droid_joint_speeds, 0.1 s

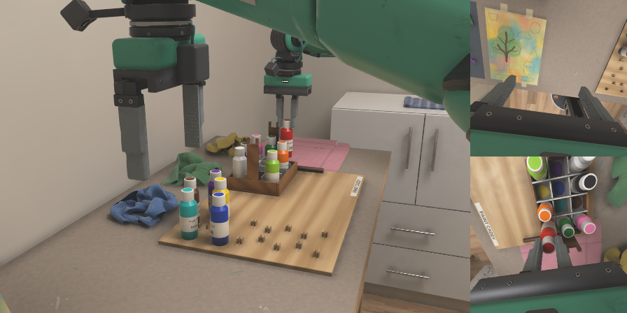R joints 120 51 -106 102 -71 94 -42, 566 -283 975, 0 0 -100, 100 1 0, 22. L joints 152 57 -130 96 121 -102 31, 510 408 1099, 0 0 -100, 0 -100 0, 110. Torso joints 464. Base. Camera 264 827 1242, 35 -89 -30, -93 -37 -1

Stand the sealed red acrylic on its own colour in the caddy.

[-0.19, 0.04, -0.05, 0.11, -0.17, -0.19, 0.04, 0.87, 0.00, 0.00, 0.00, 0.00, 0.00, 0.00, 0.00, 0.00, 0.000, 0.000, 0.000, 0.00]
